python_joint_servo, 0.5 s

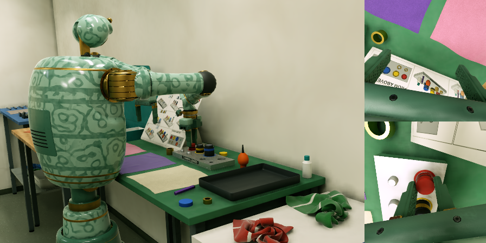R joints 95 24 -106 88 -117 86 -58, 506 -109 903, 1 0 -100, 99 13 1, 29. L joints 114 30 -110 111 125 -88 103, 430 108 1004, 1 -1 -100, 0 100 -1, 110. Torso joints 335. Base. Camera -801 -1448 1336, 67 72 -17, 72 -69 -5
right.servo_j([1.656, 0.425, -1.850, 1.537, -2.040, 1.509, -1.018])
right.gripper.move(0.029)
left.servo_j([1.984, 0.524, -1.926, 1.938, 2.180, -1.529, 1.793])
left.gripper.move(0.110)
torso.move(0.335)
base.move(0.000, 0.000, 0.000)

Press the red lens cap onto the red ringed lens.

right.servo_j([1.639, 0.419, -1.854, 1.519, -2.042, 1.497, -1.022])
right.gripper.move(0.019)
left.servo_j([1.984, 0.523, -1.926, 1.933, 2.183, -1.531, 1.790])
